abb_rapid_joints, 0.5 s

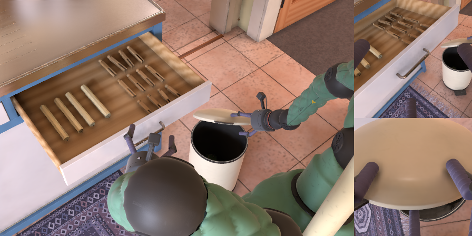R joints 49 37 82 35 110 32 14, 508 -356 496, 72 15 -67, 15 -99 -6, 84. L joints 31 -18 43 134 102 54 20, 401 158 926, 72 -64 -29, -59 -77 24, 102. Torso joints 108. Camera -82 487 1755, 47 -41 -78, -62 -78 3
T_ROB_R: MoveAbsJ [48.8,37.1,81.8,34.6,109.6,32.2,13.9], vmax, fine, tool0;
T_ROB_R: g_MoveTo 83.9;
T_ROB_L: MoveAbsJ [30.6,-18.4,43.5,133.7,102.0,53.8,20.1], vmax, fine, tool0;
T_ROB_L: g_MoveTo 102.0;
Set_torso [107.5];

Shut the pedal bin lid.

T_ROB_R: MoveAbsJ [46.7,54.1,84.5,21.0,135.1,32.0,-25.8], vmax, fine, tool0;
T_ROB_R: g_MoveTo 95.3;
T_ROB_L: MoveAbsJ [30.7,-18.5,43.6,133.9,101.9,53.9,19.9], vmax, fine, tool0;
